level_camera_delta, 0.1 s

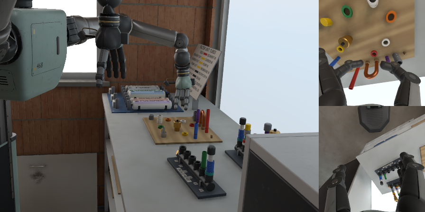R -140 212 1059, 0 100 0, 20 0 98, 126, tips 0 -75 145, 23 74 147, 0 74 147, -23 74 147. L 145 466 1698, 12 99 -9, 28 6 96, 36, tips 0 28 129, 23 -103 129, 0 -26 130, -23 -99 132. Base. Camera 573, 1 27 96, 100 -4 0

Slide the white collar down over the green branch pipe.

R500500500 L498532534501494500501t500500500i500499499m500500500r500496496 B500500500
